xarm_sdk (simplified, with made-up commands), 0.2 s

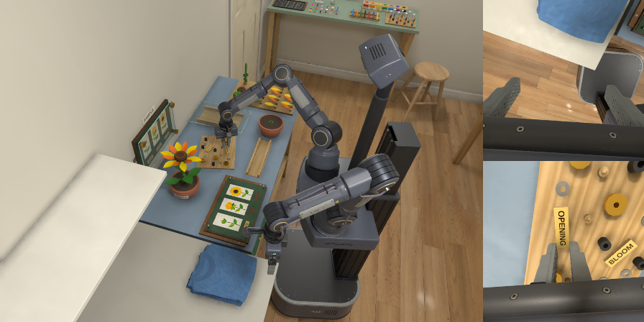R 526 -342 45, 0 0 -100, 95 32 0, 15. L 321 401 254, 0 0 -100, 0 -100 0, 110. Base. Camera 418 1011 1335, 1 -69 -72, -100 -4 2
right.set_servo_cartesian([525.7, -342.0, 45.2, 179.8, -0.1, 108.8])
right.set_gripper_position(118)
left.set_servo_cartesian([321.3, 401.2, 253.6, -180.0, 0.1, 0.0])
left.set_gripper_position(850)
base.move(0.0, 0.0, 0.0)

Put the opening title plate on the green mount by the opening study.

right.set_servo_cartesian([515.4, -314.7, 73.0, 180.1, -0.2, 106.5])
right.set_gripper_position(74)
left.set_servo_cartesian([321.4, 401.3, 253.5, -180.0, 0.1, 0.0])
